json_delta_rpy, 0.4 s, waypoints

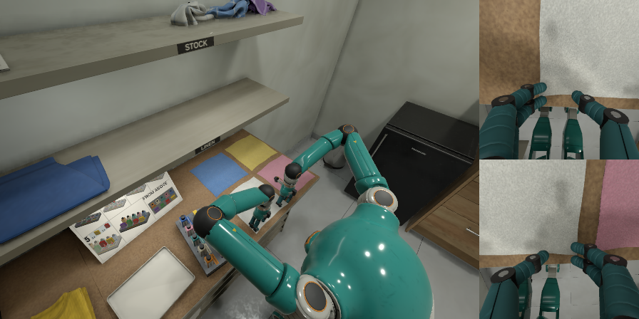R 399 -151 33, -1 0 -100, 4 -100 0, 33, tips 0 -24 145, 12 26 146, -12 26 146. L 397 29 34, -1 0 -100, 4 -100 0, 38, tips 0 28 146, 12 -27 147, -12 -27 147. Base. Camera 115 475 949, 50 -51 -70, -68 -73 5

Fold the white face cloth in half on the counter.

{"right": {"position": {"x": 0.6, "y": 0.0, "z": 2.3}, "rotation": {"roll": 0.1, "pitch": -0.2, "yaw": -0.1}, "grip": 0.29, "thumb": {"thumb_x": 0.0, "thumb_y": -3.0, "thumb_z": 0.0}, "index": {"index_x": 0.0, "index_y": 1.0, "index_z": 0.0}, "middle": {"middle_x": 0.0, "middle_y": 1.0, "middle_z": 0.0}}, "left": {"position": {"x": 1.0, "y": 0.0, "z": 2.1}, "rotation": {"roll": -0.1, "pitch": -0.2, "yaw": 0.0}, "thumb": {"thumb_x": 0.0, "thumb_y": 0.1, "thumb_z": 0.0}, "index": {"index_x": 0.0, "index_y": -0.1, "index_z": -0.1}, "middle": {"middle_x": 0.0, "middle_y": 0.2, "middle_z": -0.1}}, "base": {"forward": 0.0, "left": 0.2, "turn_left": 0.0}}
